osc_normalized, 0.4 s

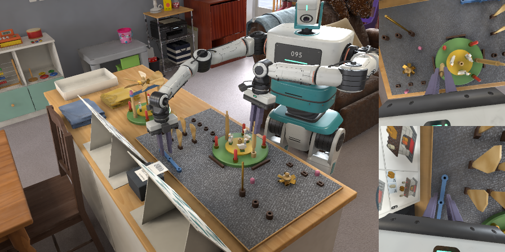R 628 -349 48, 0 0 -100, -94 33 0, 26. L 419 -27 169, 12 -3 -99, -26 -97 0, 14. Base. Camera 1406 550 889, -62 -59 -52, -66 75 -7

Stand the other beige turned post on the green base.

[0.000, -0.005, -0.114, 0.000, 0.000, 0.000, 0.59, -0.002, 0.001, -0.147, 0.000, 0.000, 0.000, 0.99, 0.000, 0.000, 0.000]
